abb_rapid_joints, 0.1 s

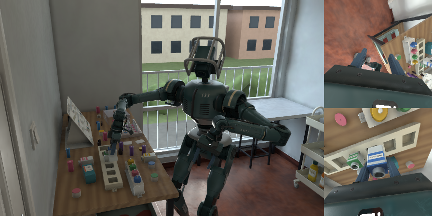R joints 74 49 -77 94 -114 85 -98, 541 -280 135, 24 -9 -97, 62 78 7, 45. L joints 67 65 -57 115 86 -84 66, 451 248 216, 24 -25 -94, 27 -91 31, 62. Torso joints 373. Base. Camera 1426 791 853, -74 -59 -32, -63 78 1
T_ROB_R: MoveAbsJ [74.2,49.3,-77.2,93.8,-113.6,85.1,-97.7], vmax, fine, tool0;
T_ROB_R: g_MoveTo 45.0;
T_ROB_L: MoveAbsJ [66.6,64.5,-57.4,115.4,85.5,-84.1,65.7], vmax, fine, tool0;
T_ROB_L: g_MoveTo 62.4;
Set_torso [372.7];
Set_base [0.0,0.0,0.0];

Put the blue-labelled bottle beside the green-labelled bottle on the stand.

T_ROB_R: MoveAbsJ [72.6,49.6,-80.6,93.8,-120.7,82.6,-100.1], vmax, fine, tool0;
T_ROB_R: g_MoveTo 30.3;
T_ROB_L: MoveAbsJ [67.6,66.6,-59.2,115.9,81.1,-88.2,47.0], vmax, fine, tool0;
Set_base [-0.1,-0.2,0.0];
